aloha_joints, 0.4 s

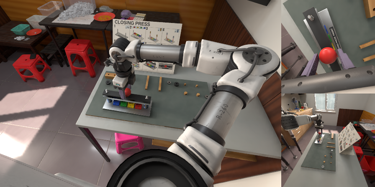R joints 32 105 -92 120 -78 81 2, 606 203 930, 0 0 -100, 100 -7 0, 55. Torso joints 629. Base. Camera 243 22 1414, 60 18 -78, 29 -96 0
[0.554, 1.832, -1.599, 2.100, -1.359, 1.411, 0.028, 0.50, 0.629, 0.000, 0.000, 0.000]

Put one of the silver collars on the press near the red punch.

[0.657, 1.865, -1.513, 2.083, -1.288, 1.471, -0.085, 0.50, 0.629, 0.000, 0.000, 0.000]
